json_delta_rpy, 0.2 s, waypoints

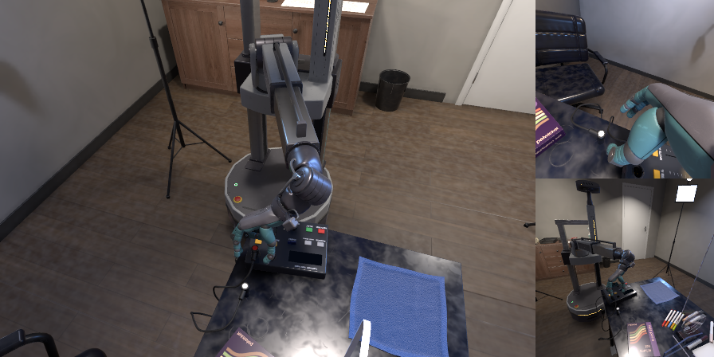R 818 194 140, 42 1 -91, -1 -100 -2, 57, tips 15 10 122, 24 82 123, 6 82 123, -9 32 79, -18 33 70. Camera 1175 375 814, -65 -24 -72, -32 95 -3

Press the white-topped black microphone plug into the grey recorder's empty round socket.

{"arm": {"position": {"x": 16.8, "y": -4.2, "z": -35.5}, "rotation": {"roll": -0.6, "pitch": 3.1, "yaw": -1.4}, "grip": 0.54, "thumb": {"thumb_x": 0.0, "thumb_y": 4.0, "thumb_z": 0.0}, "index": {"index_x": 0.0, "index_y": -2.8, "index_z": 0.0}, "middle": {"middle_x": 0.0, "middle_y": -2.9, "middle_z": 0.0}, "ring": {"ring_x": 0.0, "ring_y": -0.1, "ring_z": -0.4}, "little": {"little_x": 1.0, "little_y": -0.6, "little_z": -0.4}}}
